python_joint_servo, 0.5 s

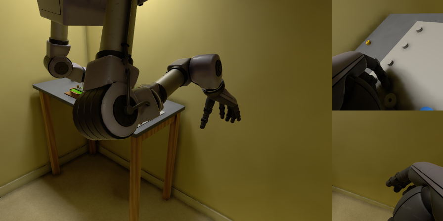R joints -36 30 139 9 -65 24, 306 -329 1006, 0 0 -100, 100 0 0, 96, tips 15 -12 123, 26 105 124, 5 106 125, -16 106 122, -40 102 103. L joints -14 5 90 7 -39 -4, 382 297 785, 0 0 -100, -100 4 0, 18, tips 16 -24 108, 23 -69 110, 5 -43 74, -11 -40 66, -27 -37 59. Torso joints 764. Base. Camera -270 -727 1348, 60 68 -43, 77 -63 8
right.servo_j([-0.622, 0.516, 2.429, 0.163, -1.128, 0.426])
right.gripper.move(0.096)
right.move_thumb(0.015, -0.012, 0.123)
right.move_index(0.026, 0.105, 0.124)
right.move_middle(0.005, 0.106, 0.125)
right.move_ring(-0.016, 0.106, 0.122)
right.move_little(-0.040, 0.102, 0.103)
left.servo_j([-0.245, 0.083, 1.572, 0.126, -0.683, -0.069])
left.gripper.move(0.018)
left.move_thumb(0.016, -0.024, 0.108)
left.move_index(0.023, -0.069, 0.110)
left.move_middle(0.005, -0.043, 0.074)
left.move_ring(-0.011, -0.040, 0.066)
left.move_little(-0.027, -0.037, 0.059)
torso.move(0.764)
base.move(0.000, 0.000, 0.000)

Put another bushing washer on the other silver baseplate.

left.servo_j([-0.246, 0.083, 1.573, 0.125, -0.682, -0.068])
left.gripper.move(0.009)
left.move_thumb(0.016, -0.029, 0.108)
left.move_index(0.023, -0.062, 0.110)
left.move_little(-0.027, -0.038, 0.059)
